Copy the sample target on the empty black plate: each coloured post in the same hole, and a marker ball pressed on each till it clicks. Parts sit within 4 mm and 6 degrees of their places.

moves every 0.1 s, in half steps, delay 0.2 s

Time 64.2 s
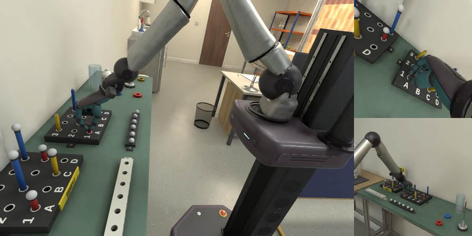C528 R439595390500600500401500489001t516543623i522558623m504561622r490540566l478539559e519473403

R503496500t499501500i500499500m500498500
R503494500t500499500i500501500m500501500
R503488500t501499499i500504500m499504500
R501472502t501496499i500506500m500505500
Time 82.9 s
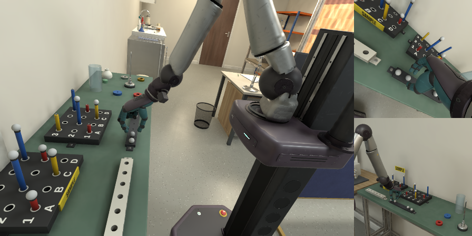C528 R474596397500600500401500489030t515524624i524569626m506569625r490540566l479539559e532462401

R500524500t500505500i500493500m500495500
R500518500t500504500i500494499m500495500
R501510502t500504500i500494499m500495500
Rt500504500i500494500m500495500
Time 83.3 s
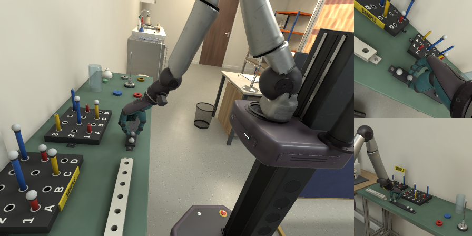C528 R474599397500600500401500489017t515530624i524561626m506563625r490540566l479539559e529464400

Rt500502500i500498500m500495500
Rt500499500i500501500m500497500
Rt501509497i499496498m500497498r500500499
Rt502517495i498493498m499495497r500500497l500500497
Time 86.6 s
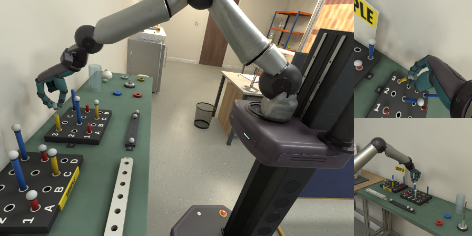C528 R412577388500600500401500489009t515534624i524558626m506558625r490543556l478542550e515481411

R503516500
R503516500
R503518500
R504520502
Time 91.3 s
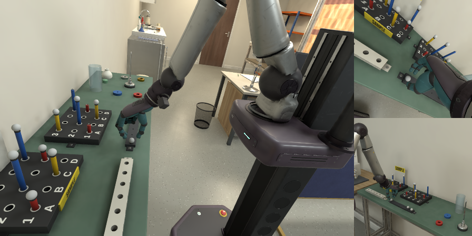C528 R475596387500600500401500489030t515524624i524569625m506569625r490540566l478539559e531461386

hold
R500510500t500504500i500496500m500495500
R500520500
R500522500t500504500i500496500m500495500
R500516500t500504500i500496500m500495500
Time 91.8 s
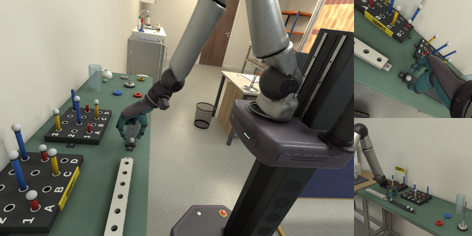C528 R475597387500600500401500489026t515526624i524567625m506567625r490540566l478539559e530462386

Ri500496500m500495500
R501504502t500503500i500496500m500495500
Rt500504500i500496500m500495500
R501500502t500504500i500496500m500495500
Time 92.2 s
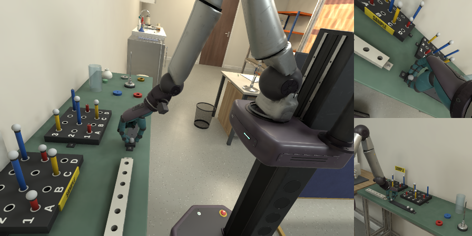C528 R475600387500600500401500489016t515531624i524562625m506560625r490540566l478539559e527464385

Rt500499500i500496500m500501500
Ri500495500m500501499
Rt500505499i499499500m500497499
R503498500t501514496i499497498m500492497r500500498l501500499
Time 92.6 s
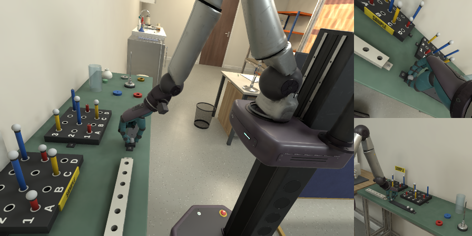C528 R475600387500600500401500489013t515531625i524558625m506559626r490540566l478539559e527464385

R503488500t502515496i499497498r500500497l501501497
R498476501t502516496i499494498m499492497
R483460504t501515496i498493498r500500497l501500497
R463450506m499491496r500500497l500500498
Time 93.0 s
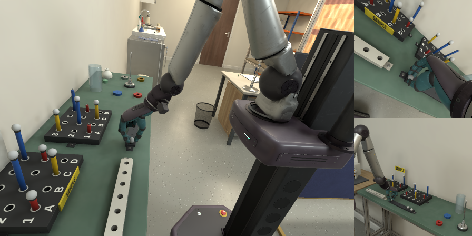C528 R475598387500600500401500489010t516533624i524559625m506558625r490540563l479540557e528463385

R436446508t500514495l500500498
R414446511r500500497l500501498
R400448513
R394450512r500501497l500501498
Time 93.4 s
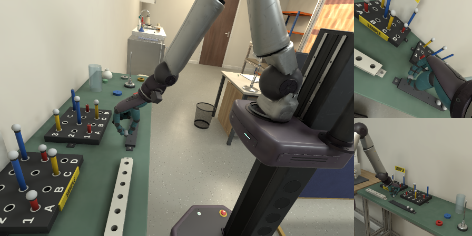C528 R466590388500600500401500489009t516534624i523558625m505557625r490540560l479540554e533460392

R391454512
R391458512
R403474513t499513495r500501499l500501498
R420490511
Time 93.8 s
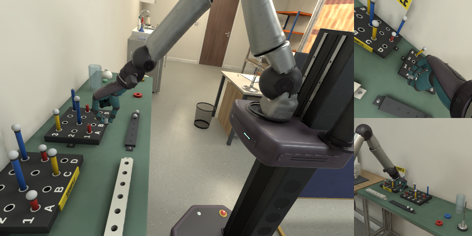C528 R448583389501600500401501489009t516534624i523558625m505557625r490541557l478541552e531463404

R450506506
R476514503r499501499
R493514501
R500508500500500503500
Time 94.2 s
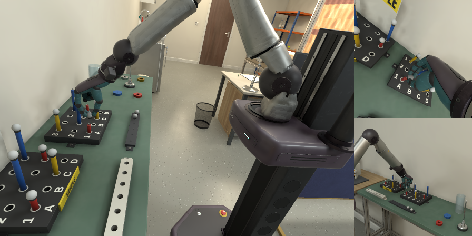C528 R437583391501600500401501489009t515534624i523558625m505557625r490542556l478542551e526468410

hold
hold
hold
R503510500
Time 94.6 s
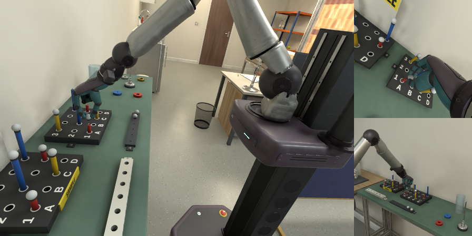C528 R437584391500600500401500489009t515534624i523558625m505557625r489542556l478542550e525469409

R503518500
R502524499
R500520500
R501516502
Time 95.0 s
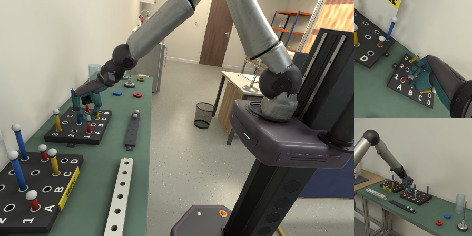C528 R437586391500600500401500489009t515534624i523558625m505557625r489542556l478542550e524470408

R501516502t498513496r500501500
R503518500
R504520499
R507524502t499516495i499493497m500492496
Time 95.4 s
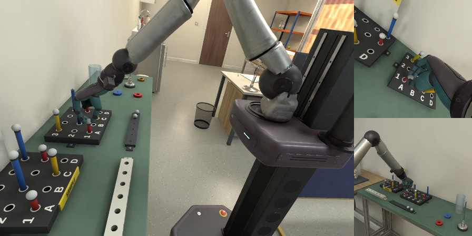C528 R437589391499600500401499489009t515533624i523558625m505557625r490543556l478542550e522471407

R508526501t500518494i499492497m500491496
R507526502t500521493i499492497m500490496
Rt503522492
Ri498492497
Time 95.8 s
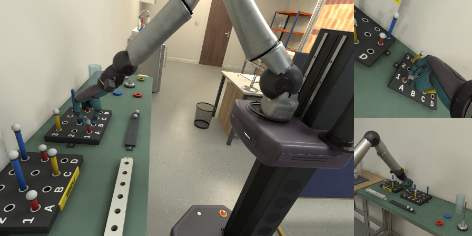C528 R437590391498600500401498489009t514533624i524557625m505556624r490543556l478542550e521472405

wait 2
R506512500
R504500502
R504494502
R503492500
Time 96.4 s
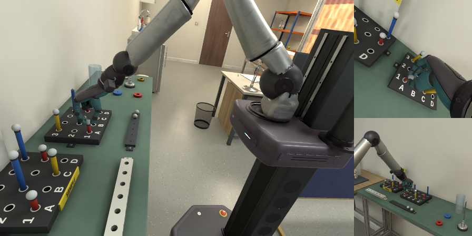C528 R437590391498600500401498488009t515534624i524558625m506557625r490543556l478542550e521472405

R504492502
Rt501518494i498492497m500491496
Rt501514496i499494498m500493497
hold
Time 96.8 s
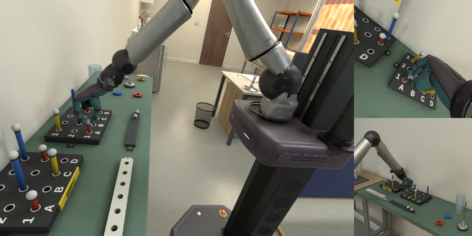C528 R437589391499600500401499489008t516534624i524558625m506557625r490543556l478542550e522471406

Rt501515495
hold
R502502499t500508498i499497499m500496499
R502506499t500499500i499500500m500499500
Rt500498500i500502500m500502500
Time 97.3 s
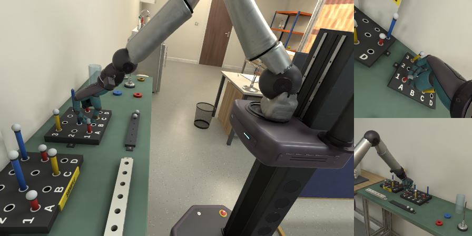C528 R437589391499600500401499489009t516533624i524558625m506557625r490543556l478542550e523471407

Rt500496500i500504500m500504500
R501492502t500492500i500510500m500513500r500499502l500499501
R501472502t499492500i500510500m500513500r500500504l501498505
R509454511500502500500t499496500i500506500m500508500r500499505l500499504
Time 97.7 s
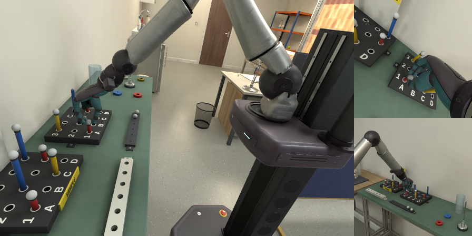C528 R437589391500600500401500489019t516528625i524563625m506562625r490543556l478542551e522471406

R522446526500506500500m500501500r500499503l501498504
R543460550500508500500r500497504l501499504
R561482574500510500500l501499504
R574506592499512498500r500499503
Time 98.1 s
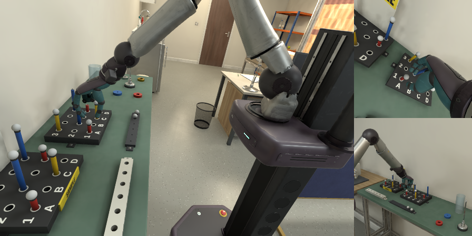C528 R440582394499600500400499491030t515524625i524569625m506569625r490541562l479539556e528466409

R581522599499512498500r500500502
R584532602499512498500l500500501
R584534602500510500500r500500501
R582538601500512500500
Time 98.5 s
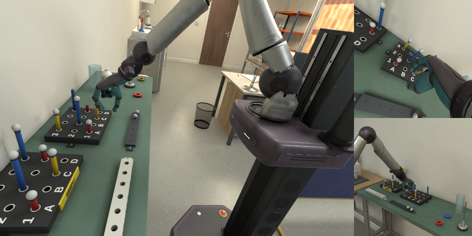C528 R452584410500600500400500498030t515524625i524569625m506569625r490540565l479539559e535464416

R582544598500512500500
R573546587502512499500e506510529
R556544565500512500500e492512512
R535534541
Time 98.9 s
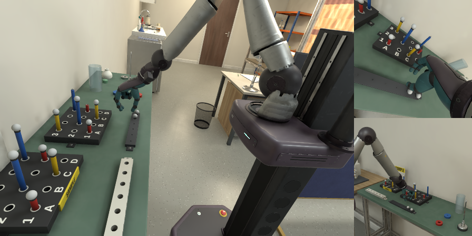C528 R464590424500600500400500504030t515524625i524569625m506569625r490540565l478539559e539464422

R518522521500506500500
hold
hold
R503498500
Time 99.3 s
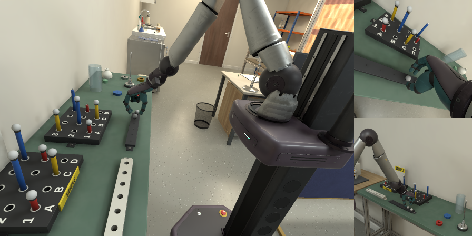C528 R470596431500600499400500508030t515524625i524569625m506569625r490540565l478539559e538466424

hold
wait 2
R502510499t500506500i500496500m500495500
R500520497
R500524497t500506500i500496500m500495500
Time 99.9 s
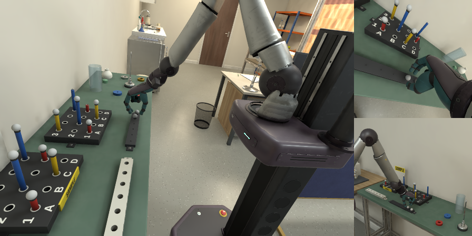C528 R470596431500600500400500509030t515524625i524569625m506569625r490540565l478539559e537466424

R500518497t500505500i500496500m500495500
R502510499t500505500i500496500m500495500
Rt500505500i500496500m500495500
Rt500501500i500496500m500497500
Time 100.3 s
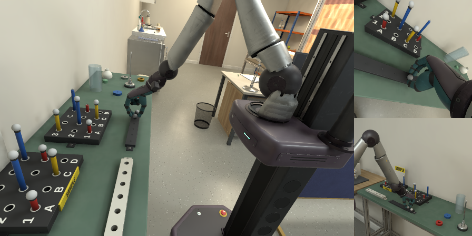C528 R470599431500600500400500509016t515532625i524563625m506562625r490540565l478539559e534468423

Ri500496500m500500499
Ri500495500m500500499
Rt500507498i499499500m500497499
Rt501515496i499496498m500493498r500501498l501501498
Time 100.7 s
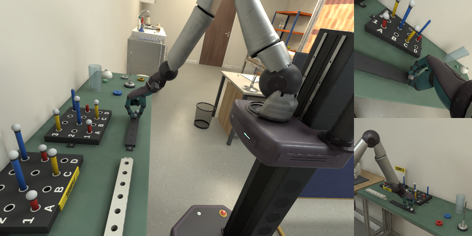C528 R470600431500600500400500509013t515532625i524560625m506560626r490540565l478539559e533468423

R503498500t502521493i498493497m500490497r500500497
R501488502t503523491i498490496m500489495r500500497l501500497
R497476500m499488495r500500497l501500498
R482462497500510500500t502515495i499493497m499491496r500500497l501500498
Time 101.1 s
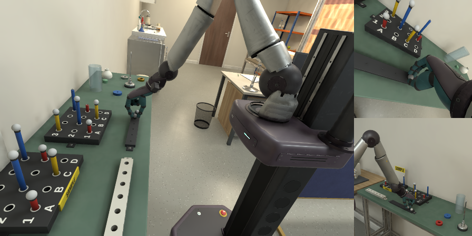C528 R470600431500600500400500509009t515535625i524559625m506559626r490540563l479540558e534468423

R461452494500520500500r500500497l500500498
R432450492500530500500l500500498
R409452489500532500500t501515495r500501497l500500498
R397456489500534500500
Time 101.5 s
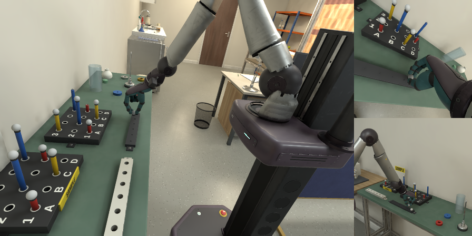C528 R466594431500600500401500515009t515535624i524559625m506559626r490540560l479540555e534465418

R390458487501534502500t501517494i498491498m500491496r500501498l500501498
R389460488501534502500t501515495i498492498r500501498
R388462487501534502500t501517494i498491497
R386464488501534502500t502519493i498490496m499489495r500501499l500501499
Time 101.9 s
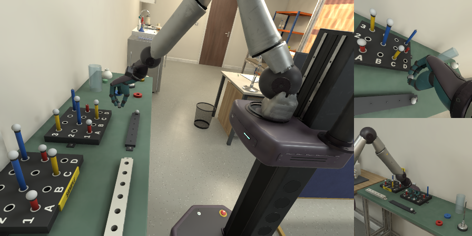C528 R449587429500600500406500534009t515535624i524559625m506559626r490541557l478540552e527466404

R388470486500534500500t501517494i498492497m499490496r499502499
R400482489500534500500t501515495i498493497m500492496l500501499
R420498490501532502500t501516494i498492497m500491496
R449512494501522502500t501515495i499492497m500492496
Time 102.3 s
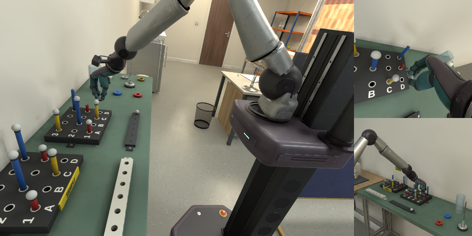C528 R432582428500600499413500550009t515535624i524559625m506559626r490542556l478541551e520471395

R475518495
Ri499493498
R501508502
hold
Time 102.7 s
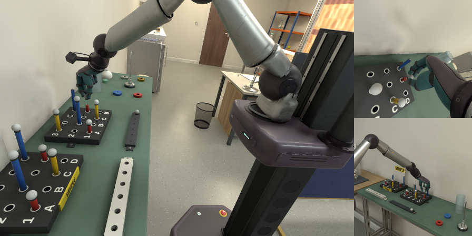C528 R421583426500600500421500562009t515535624i524559625m506559625r490543556l478542551e513479388

hold
hold
hold
R503508503
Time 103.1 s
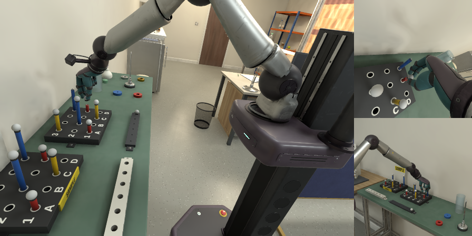C528 R421584426500600500422500562009t515535624i524559625m506559625r490543556l478542551e512480388

R503516503
R503520503
R501520502
R501518502
R503516500
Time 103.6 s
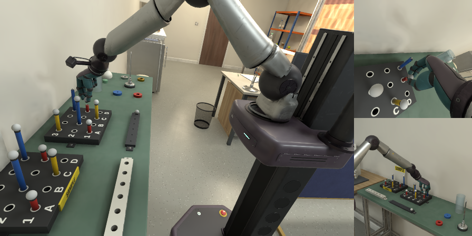C528 R421586427500600500422500562009t515535624i524559625m506559625r490543556l478542551e511481388

R503516500
R504518499
R506524500t501518494i498491497m500491496
R507528499t502520493i498490496m500490496
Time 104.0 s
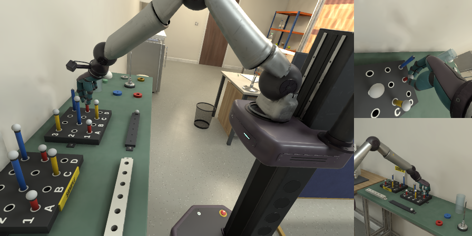C528 R421589427499600500421500562009t515535624i524559625m506559625r490543556l478542551e510483388

Rt502522492i498489496m499489495
R507524499
Ri498491497
hold
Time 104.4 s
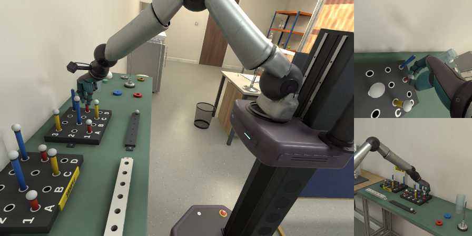C528 R421590427498600500421499562009t515535624i524558625m506559625r490543556l478542551e510484387

hold
R506510500
R504500502e502498509
R503494503e502496509
R501490502e504494507
R503490500e503496503
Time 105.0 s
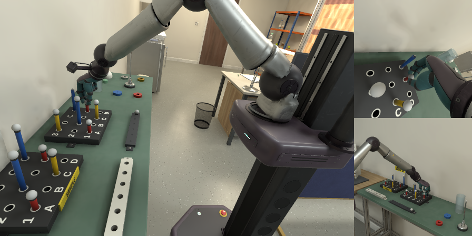C528 R421590427499600500421499562009t515535624i525559625m505559625r490543556l478542551e510484388

Rt502519493i498492497m501491496e501498502
Rt502516495i498493498m501492497
hold
hold
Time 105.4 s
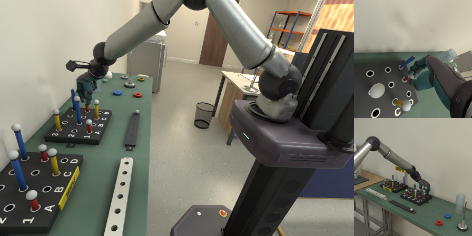C528 R421589427500600500421500562009t515535624i524559625m506559625r490543556l478542551e511483388

Rm499491496
R501500502t500508498i499496499m500495498
R501506502t500499500i500499500m501500500
Rt500498500i500502500m500502500
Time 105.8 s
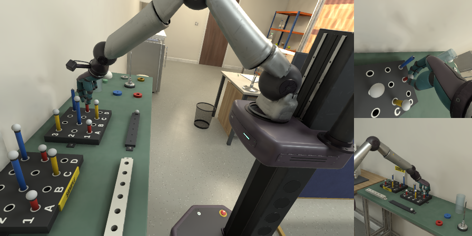C528 R421588427500600500421500562010t515535625i524559626m506559626r490543556l478542551e511483388

Rt500496500i500505500m500504500
R503490500t500491499i500511499m500510499r500499502l500499501
R503472500t500491499i500508499r501496504l501497503
R513456502500494500500t500494500m500505500r500499505l500499504
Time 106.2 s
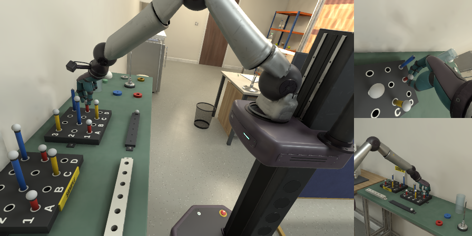C528 R421589427500600500422500562017t515531625i524563626m507563626r490543556l478542551e510483388

R532448509500484500500t500499500r500499503l501499503
R561460518502474499500r500501505l500501504
R590480528500470500500i499499501l501499504
R611504533500466500500l501499504
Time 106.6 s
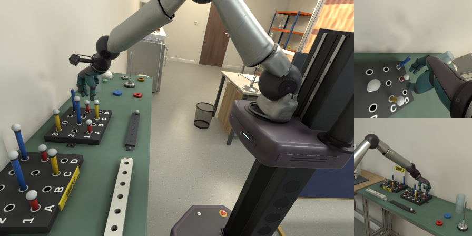C528 R423583428500600500419500558030t515524624i524569625m507569625r490541561l478540555e514479390

R619522537500466500500r500500502
R622530537500466500500
R622534537500466500500r500499501
R622538537499466498500r500499501
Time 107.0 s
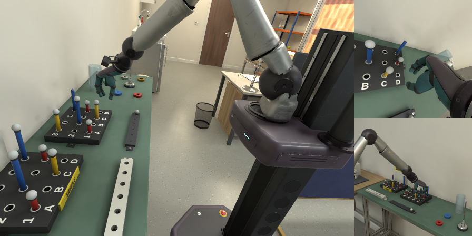C528 R443584434500600501408500539029t515525624i523569626m507569625r490541565l479539559e526467406

R621542535499466498500
R606544530497466500500
R581544523498466501500
R552534514498472501500
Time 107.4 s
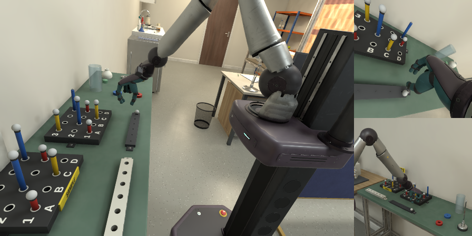C528 R461590439501600501403500523029t515525624i523568626m507569625r490540566l479539560e535466420

hold
hold
hold
hold
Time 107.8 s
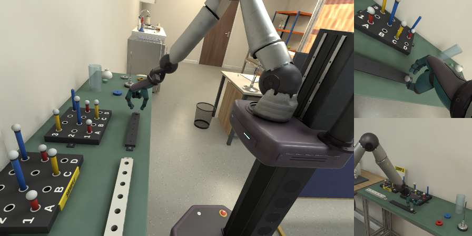C528 R469596442500600500400500509029t515525624i523568626m507569625r490540566l479539560e544470437

hold
R502510499t500505500i500494500m500495500
R503522497
R505524496t500505500i500493500m500494500
R505520496t500504500i500493500m500494500
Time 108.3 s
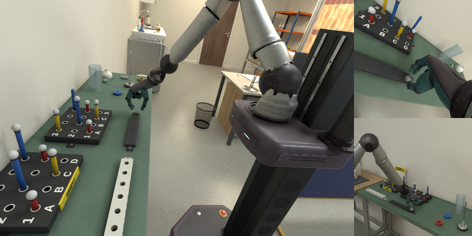C528 R469596442500600500400500509027t515526624i523567626m507568626r490540566l479539560e545470438

R503510497t500504500i500493500m500494500
Rt500504500i500493499m500494500e489500494
Rt500499500i500498499m500494500
Rt500505499i499495499m499498499
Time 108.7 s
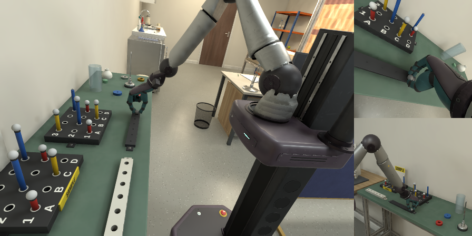C528 R469600441500600500400500509014t515531624i524559626m507560626r490540566l479539560e542472437

Rt501514496i498492498m499496497r500500498l500501498
Rt502522492i498489496m499493495r500500497l501500497
Rt503524492i498488495m500491496r500500497l501500497
R503498500i497487495r500500497l501500497
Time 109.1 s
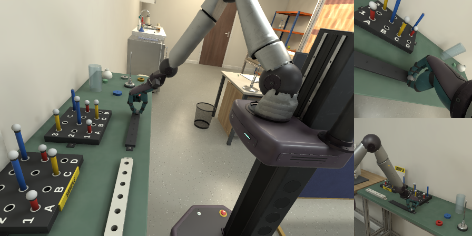C528 R469600441500600500400500509011t514531624i524557626m506557625r490540565l479539558e541471437

R502488499r500500497
R499476498500498500500m499491496r500500497l500500498
R482458494500496500500t504521492m499490495r500500497l500500498
R460444487500494500500
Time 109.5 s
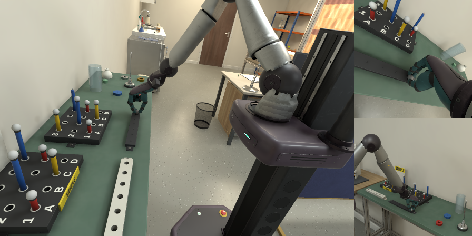C528 R470599441500600500400500509009t514533624i524557626m507558625r490540561l479539555e541471437

R430436481500492500500i497486494r500501497l500501498
R408434474500490500500
R392434470500490500500
R385436468500490500500
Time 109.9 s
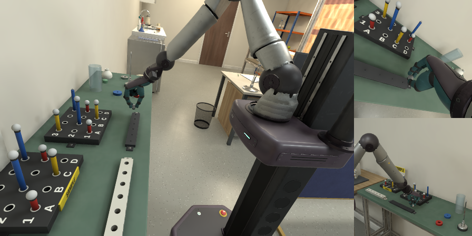C528 R464592440500600500400500506009t514533624i524557626m506557625r490540558l479540553e545470439

R383436466498490501500i498487495r499501499l500501499
R383438466500490503500
R385438468500490503500
R383440466501490502500r500502499l500501499e441550496
